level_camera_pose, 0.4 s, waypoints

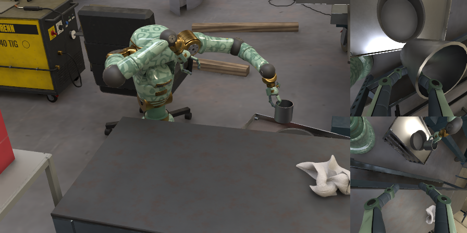R 17 826 1707, 52 85 7, 84 -53 12, 28, tips 0 -20 96, 0 20 97. L 380 1113 1868, 21 95 -21, 71 -30 -64, 0, tips 0 5 96, 0 -3 96. Camera 1898, -4 52 85, 100 7 0
R504707677552585507584447512028t500500500i500500500 L595778717521595479571470436000t500500500i500500500

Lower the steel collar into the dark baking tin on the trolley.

L605793726528595487586469460000t500472475i500533461
